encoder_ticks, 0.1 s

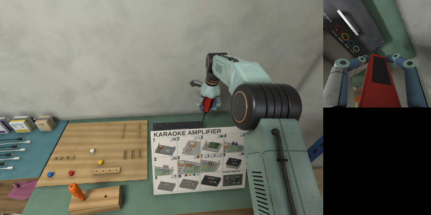R joints 2 48 52 -2 71 59, 667 -33 234, 6 -4 -100, 49 -87 6, 41, tips 0 -27 145, 25 16 146, -26 12 146. Torso joints 301. Base. Camera 56 209 762, 75 -1 -66, -2 -100 0
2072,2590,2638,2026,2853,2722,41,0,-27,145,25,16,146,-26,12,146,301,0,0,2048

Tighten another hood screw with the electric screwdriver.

2075,2542,2719,2029,2834,2784,26,1,7,125,-17,-10,111,17,-10,112,301,0,0,2048
